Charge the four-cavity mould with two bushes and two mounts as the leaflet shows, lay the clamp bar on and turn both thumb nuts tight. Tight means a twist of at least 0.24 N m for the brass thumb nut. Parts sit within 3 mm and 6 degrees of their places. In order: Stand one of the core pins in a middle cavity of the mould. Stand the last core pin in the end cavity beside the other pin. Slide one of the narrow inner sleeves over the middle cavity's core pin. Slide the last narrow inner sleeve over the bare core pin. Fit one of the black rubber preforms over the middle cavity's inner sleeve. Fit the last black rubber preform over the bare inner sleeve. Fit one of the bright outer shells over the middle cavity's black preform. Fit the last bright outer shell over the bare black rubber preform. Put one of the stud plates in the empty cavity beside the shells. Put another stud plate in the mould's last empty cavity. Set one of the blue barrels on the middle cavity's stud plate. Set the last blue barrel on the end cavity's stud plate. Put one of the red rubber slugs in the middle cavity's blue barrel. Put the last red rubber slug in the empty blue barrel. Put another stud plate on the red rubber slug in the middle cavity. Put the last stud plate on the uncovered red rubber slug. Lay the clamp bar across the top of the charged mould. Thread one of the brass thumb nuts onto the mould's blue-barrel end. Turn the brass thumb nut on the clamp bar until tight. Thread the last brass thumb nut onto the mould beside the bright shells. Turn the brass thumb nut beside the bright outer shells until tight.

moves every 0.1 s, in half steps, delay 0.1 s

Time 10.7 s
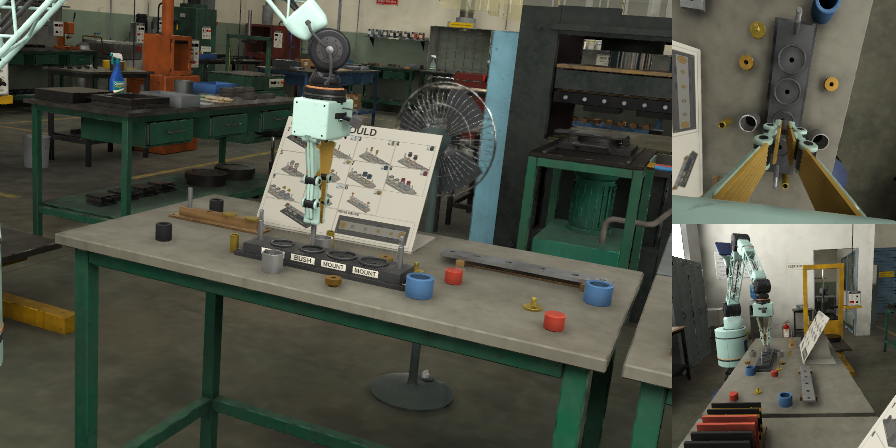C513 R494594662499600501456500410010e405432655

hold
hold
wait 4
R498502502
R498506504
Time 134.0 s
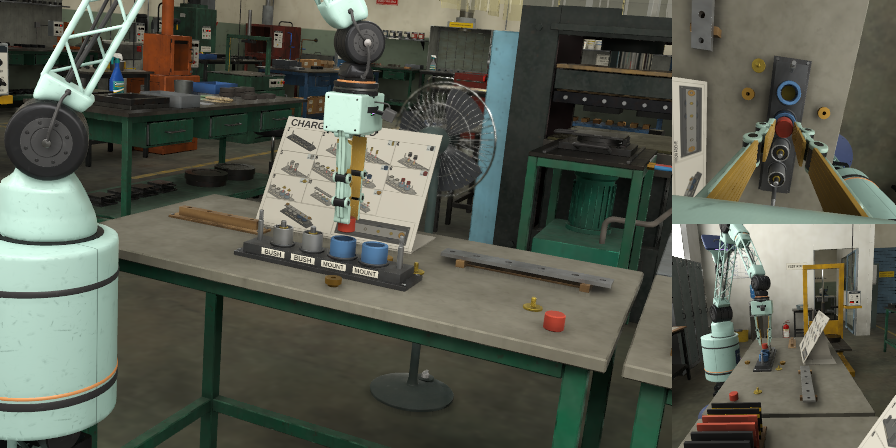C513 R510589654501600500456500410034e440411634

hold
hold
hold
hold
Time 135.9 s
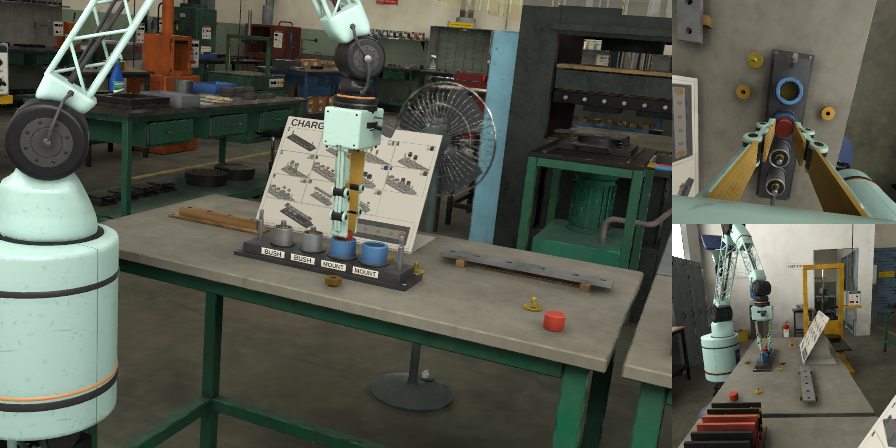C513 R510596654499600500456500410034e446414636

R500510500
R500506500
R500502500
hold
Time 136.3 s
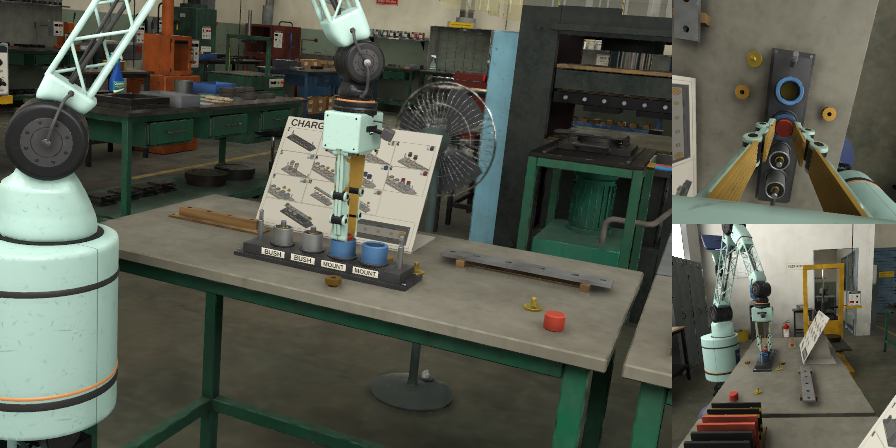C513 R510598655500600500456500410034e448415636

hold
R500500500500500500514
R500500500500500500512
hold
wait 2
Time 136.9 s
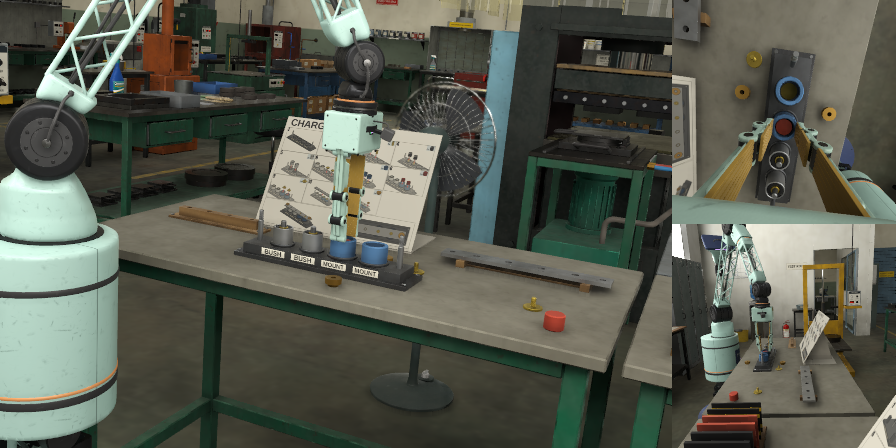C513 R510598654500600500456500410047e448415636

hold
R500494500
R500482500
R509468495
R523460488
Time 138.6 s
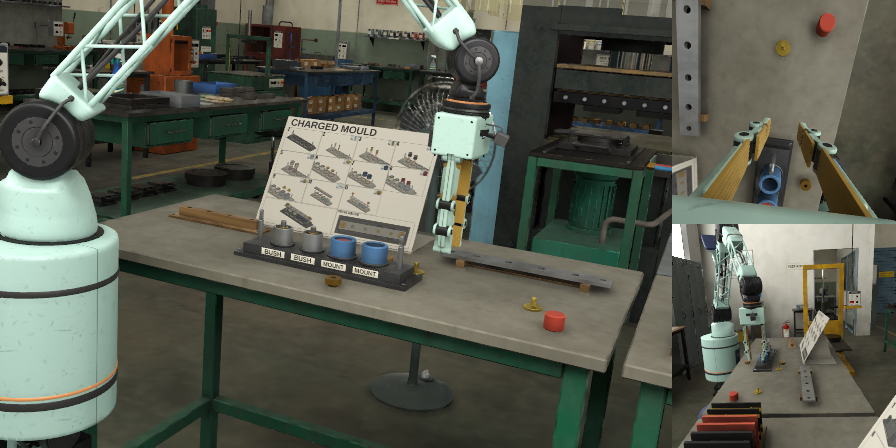C513 R562593625498600501456500410054e473430620

R586512426498500496503
R584512426
R584512426
R582512424
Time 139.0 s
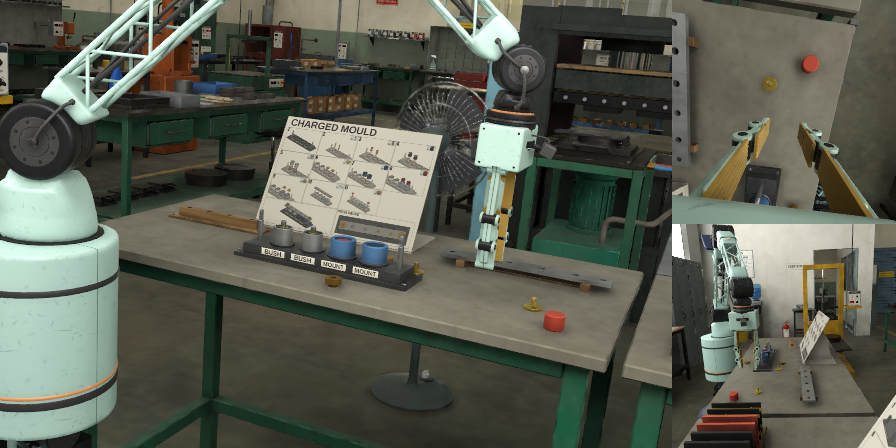C513 R580595609498600501457500410057e484440612

R582514426496500496504
R582516426
R573518433
R560524444
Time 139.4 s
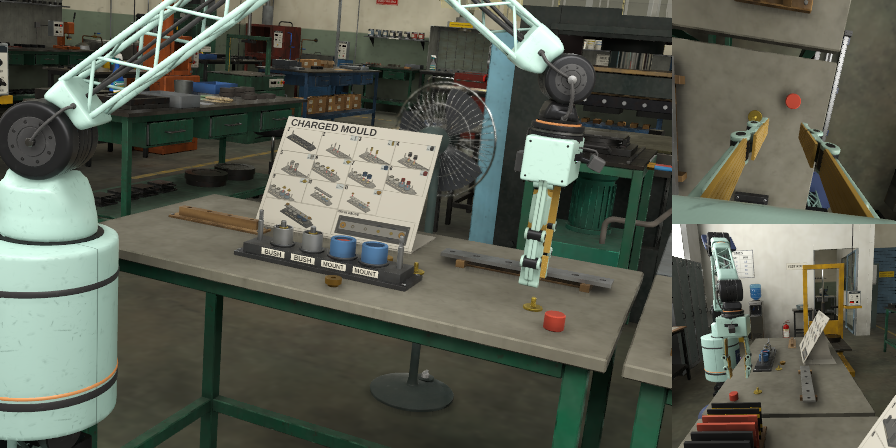C513 R597597594498600501457500410061e495452604

R542526464
R522528482
R507520495
R502510500
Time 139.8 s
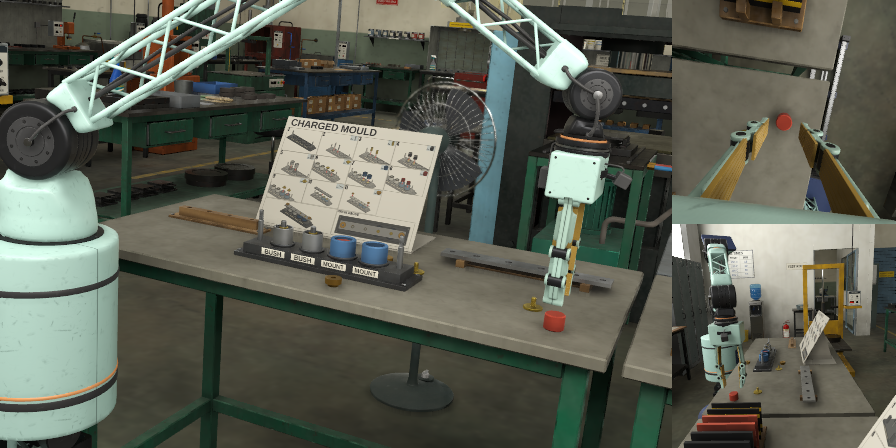C513 R604602587498600500457500410061e502462599

hold
hold
hold
hold
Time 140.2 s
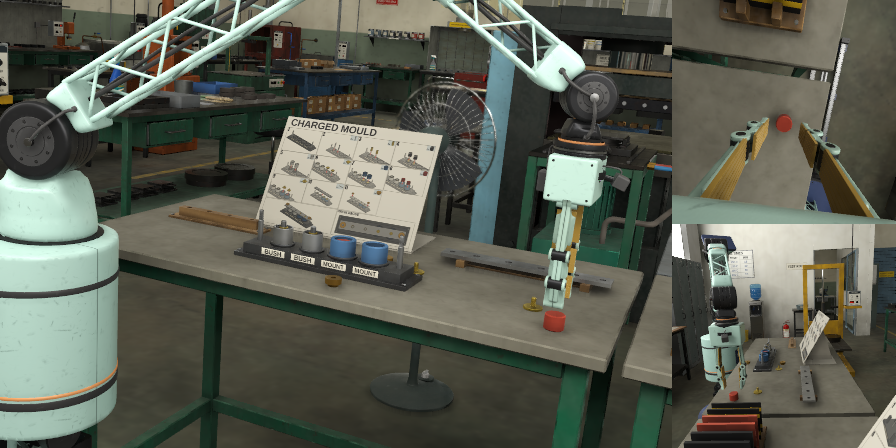C513 R604603587500600500456500410061e502461599

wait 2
R500514498
R500528498502502498500
R502534498
R500526500
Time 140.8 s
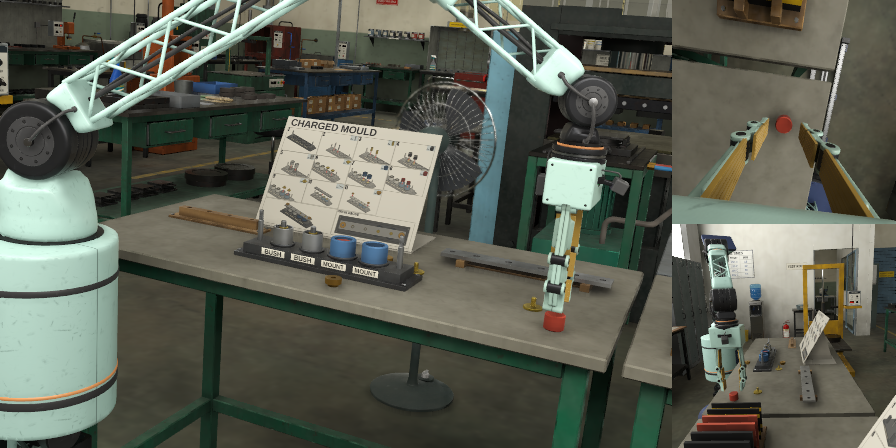C513 R604606587500600500456500410061e502462599

R500518502
R500512500
R500506500
hold
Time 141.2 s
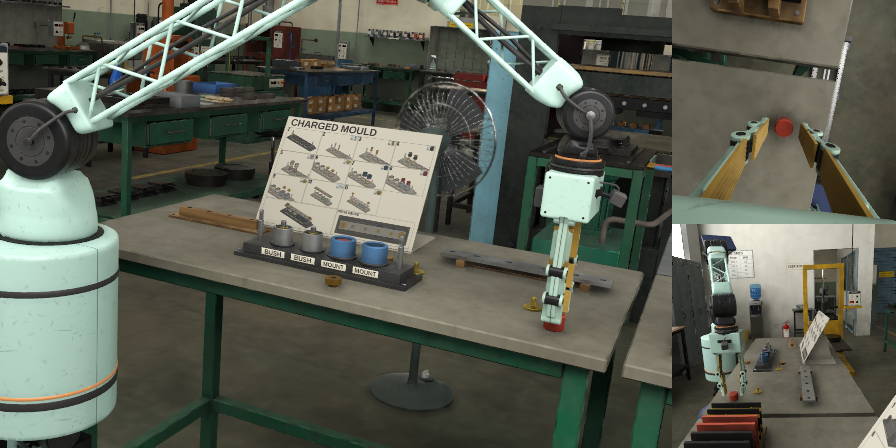C513 R604610587500600501456501410061e504464598

hold
R500500500500500500465
hold
hold
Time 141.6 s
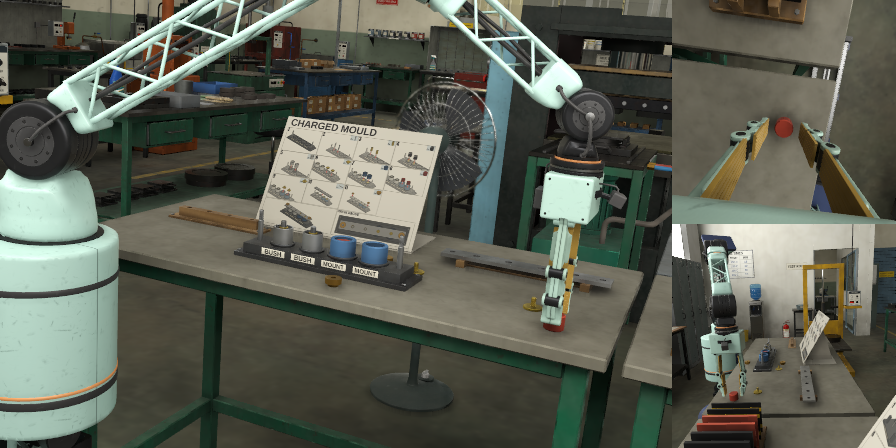C513 R604610587500600501456501410061e504464598

hold
hold
hold
hold
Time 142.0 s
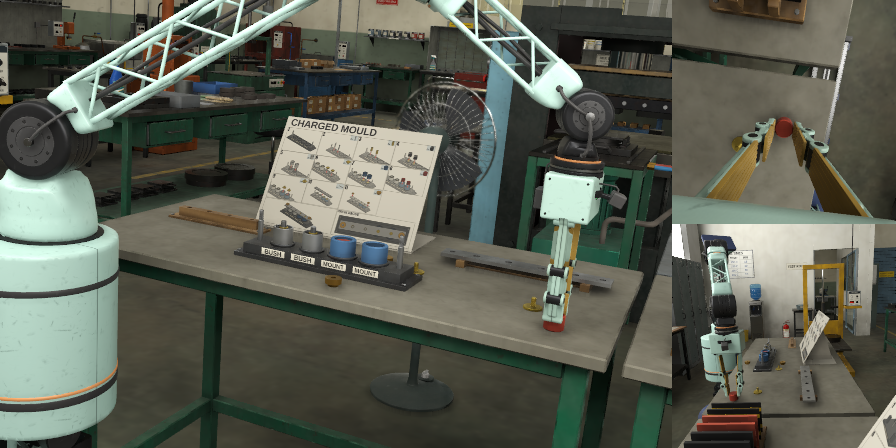C513 R604610587500600501456501410035e504464598

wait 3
R500492500
R500482502
R491466507
R480458516
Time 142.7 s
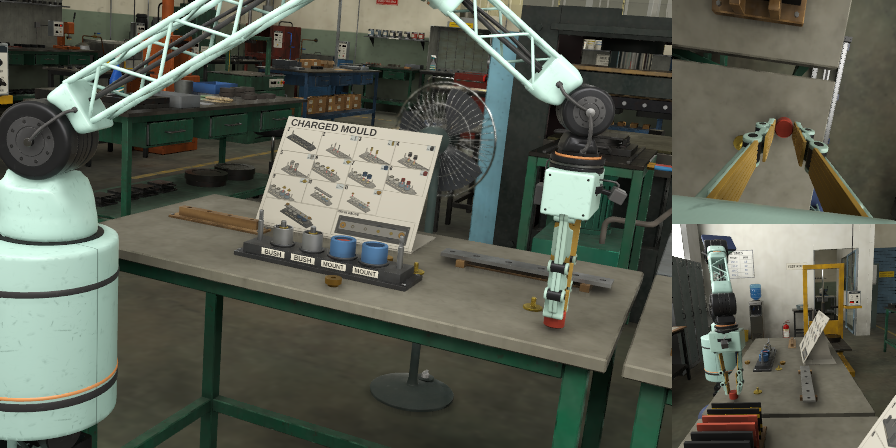C513 R604608587501600501456501410035e503463598

R458452534
R438456552
R427462561
R423468564
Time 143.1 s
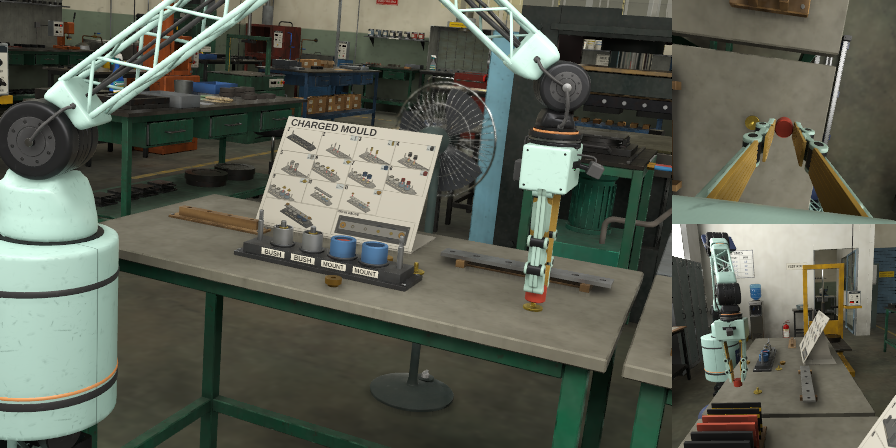C513 R594599596502600500456501410035e495452602

R423472564
R423472564
R423472564
R421474564
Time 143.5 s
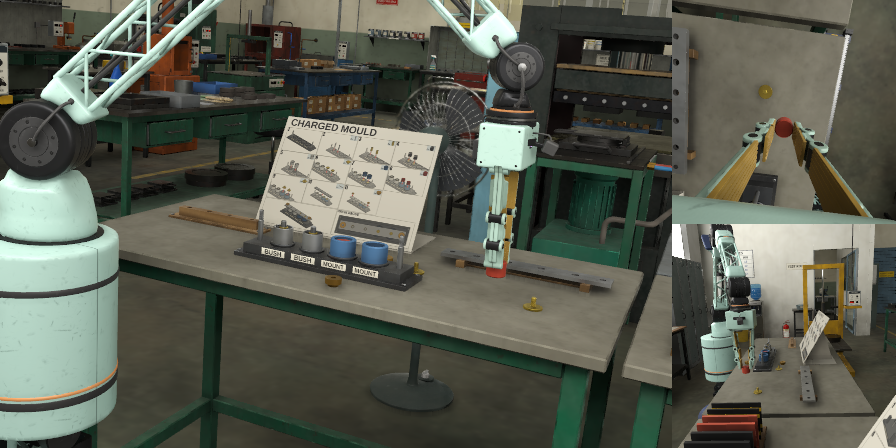C513 R578593609502600500456501410035e483439610

R421474564
R421474564
R421472562
R421474562
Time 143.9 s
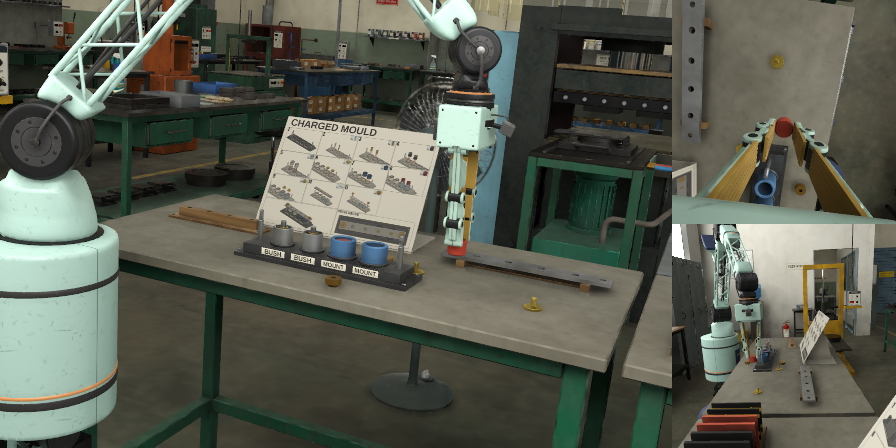C513 R561587623502600500456501410035e470428618

R417474560
R418476558
R416478556
R416484554
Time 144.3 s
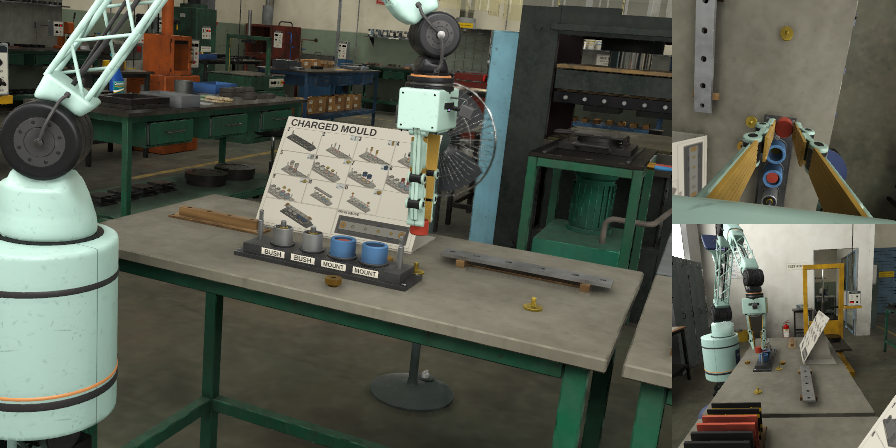C513 R544582635503600500456501410035e457419624

R423498548
R435516542
R457538528
R474548517
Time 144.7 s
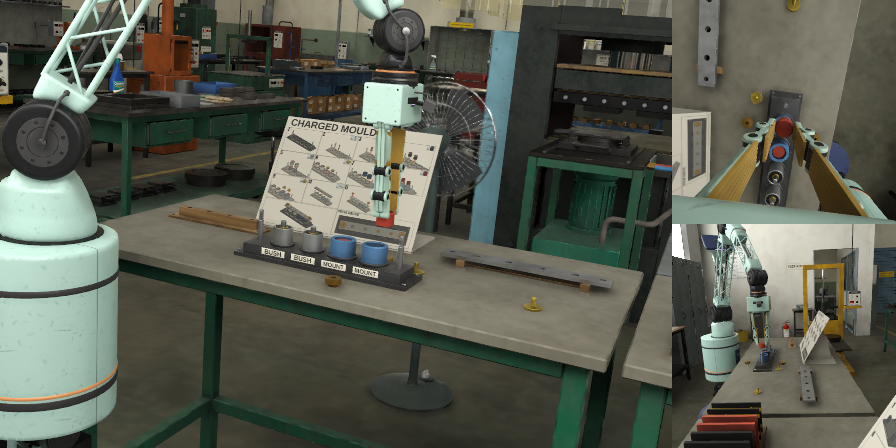C513 R528583645502600500456501410035e446413628

R489544507
R496526502
R500512500
R500504500500500500500
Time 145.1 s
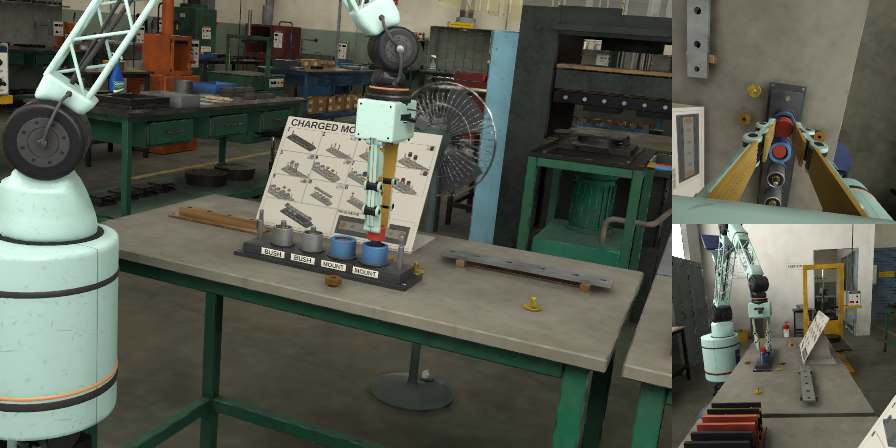C513 R526591646500600501456501410035e451416630

R500500500
hold
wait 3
R500502500
R500504500
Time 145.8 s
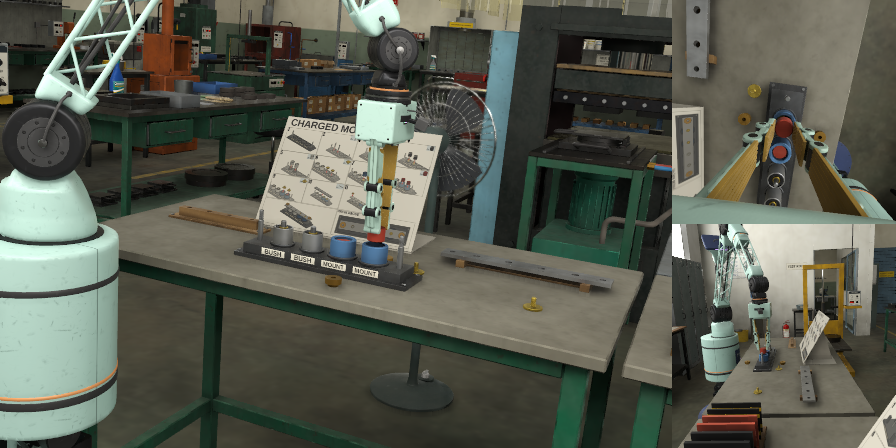C513 R526591646500600500456500410035e451416630

R500506500
R500508500
R500510500
R500510500
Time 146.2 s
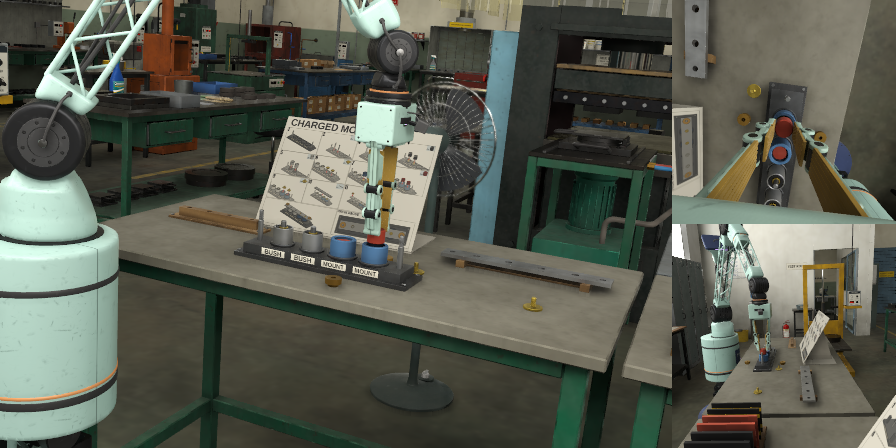C513 R526592646500600500456500410035e452417631

R500510500
R500510500
R500510500
R500510500
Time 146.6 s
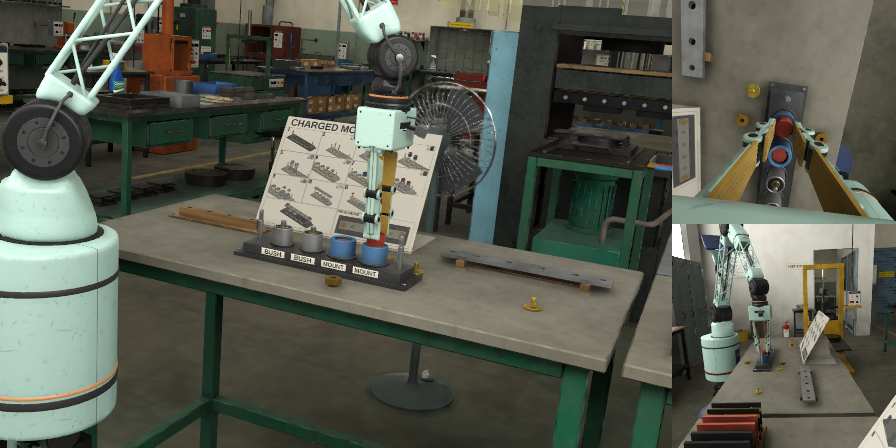C513 R526595646500600500456500410035e454418631

R500510500
R500510500
R500510500
R500510500
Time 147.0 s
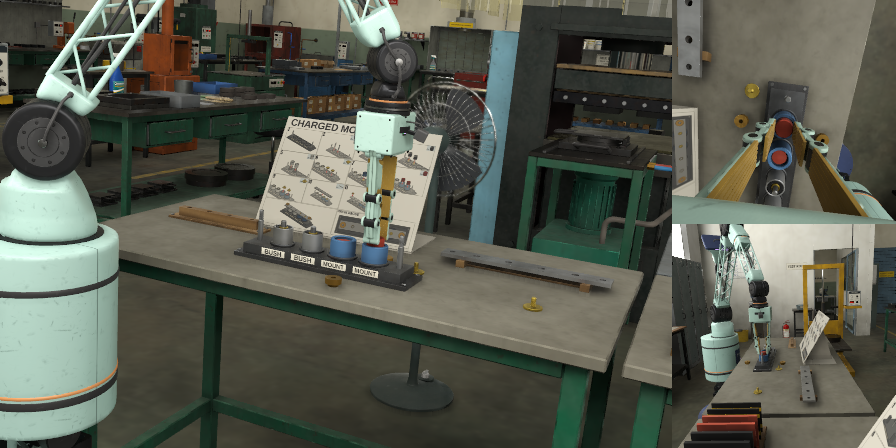C513 R526597646500600500456500410035e455419631

R500508500
hold
hold
R500500500500500500515
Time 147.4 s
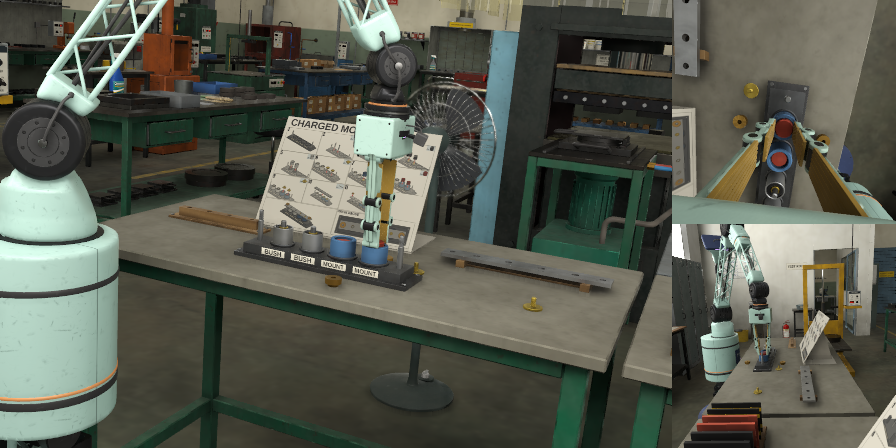C513 R526598646500600500456500410035e456419632

R500500500500500500512
hold
hold
hold
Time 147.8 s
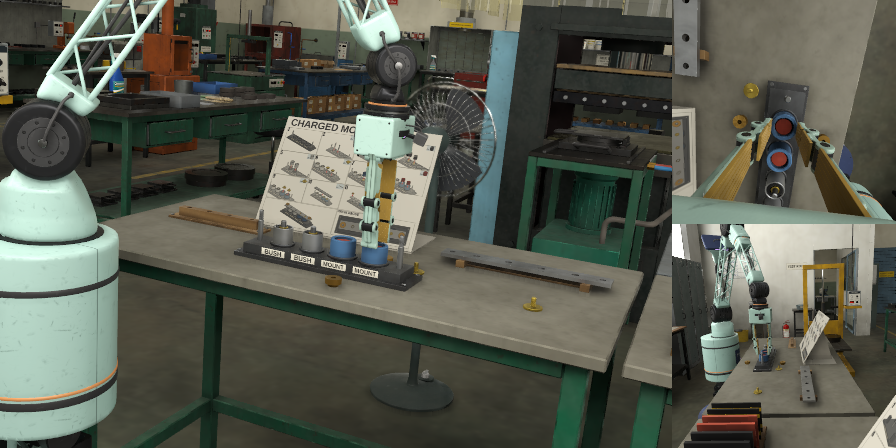C513 R526598646500600500456500410047e456419632

R500488500
R502474500
R506458503
R515454510500500500496
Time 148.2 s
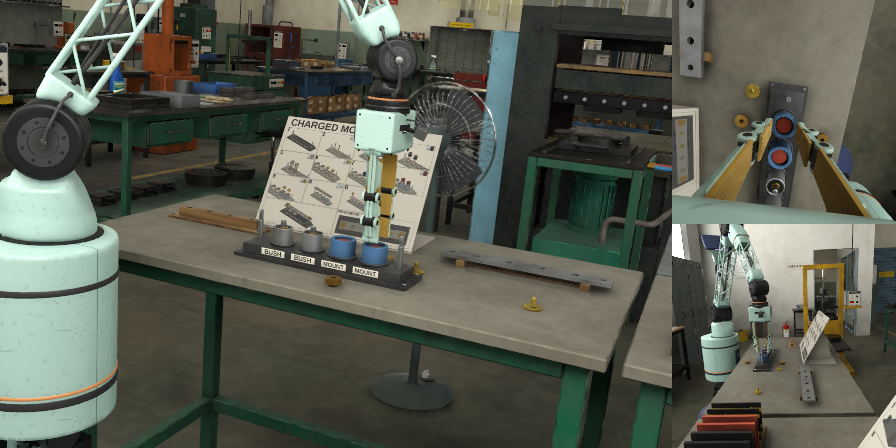C513 R526594646500600500456500410047e454418631

R536460522
R559474532500500500491
R574498540500500502500
R578518544500500502497
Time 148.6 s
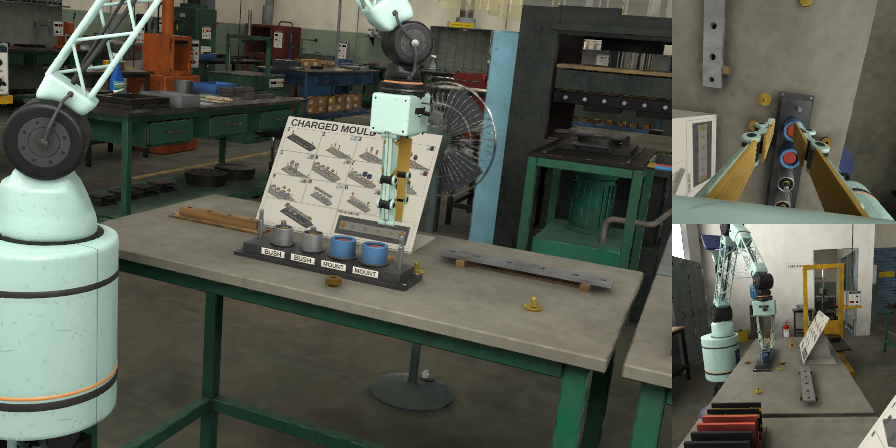C513 R535587651500600500456500410038e453417632

R570540541
R553554532
R532558517
R517554510
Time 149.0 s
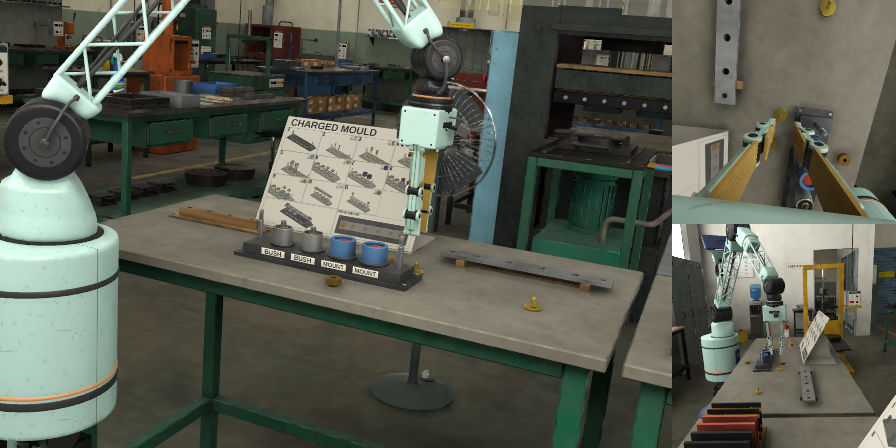C513 R548595659498600499456499410035e466427638

R508540505
R502526502
R500512500
hold
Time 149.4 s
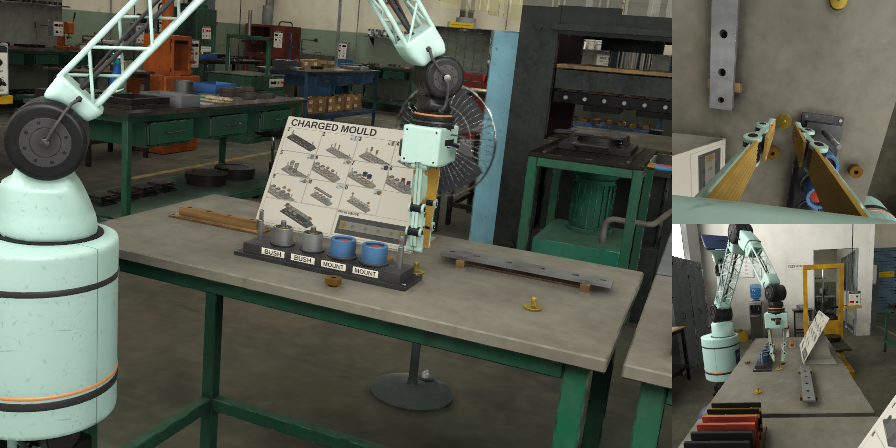C513 R550603660499600500456500410035e472432640

hold
hold
hold
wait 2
R500520500
